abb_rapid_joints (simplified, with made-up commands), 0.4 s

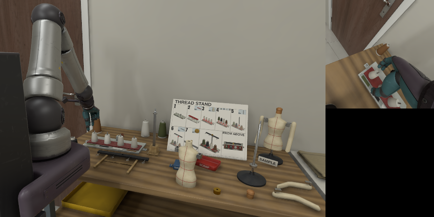R joints -31 36 -16 110 111 8 -112, 547 170 120, 3 -5 -100, 92 39 1, 64, tips 15 7 124, 24 86 125, 6 86 125, -10 41 62, -21 39 57. Torso joints 710. Base. Camera -409 -461 507, 94 23 -24, 24 -97 5
MoveAbsJ [-31.0,35.5,-16.2,110.5,111.2,8.5,-111.7], v10, fine, tool0;
g_MoveTo 64.3;
Set_thumb [15.1,6.9,124.4];
Set_index [24.1,86.1,125.3];
Set_middle [6.5,86.4,125.2];
Set_ring [-9.9,41.0,62.2];
Set_little [-21.2,38.7,57.0];
Set_torso [710.5];
Set_base [0.0,0.0,0.0];

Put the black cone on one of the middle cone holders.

MoveAbsJ [-46.8,22.3,-27.2,127.7,122.4,9.6,-118.4], v300, fine, tool0;
g_MoveTo 64.1;
Set_thumb [15.2,7.0,124.5];
Set_index [23.3,85.8,125.3];
Set_middle [6.4,86.9,125.6];
Set_ring [-9.8,40.8,65.3];
Set_little [-20.4,38.8,58.9];
Set_base [-0.1,-0.2,0.0];
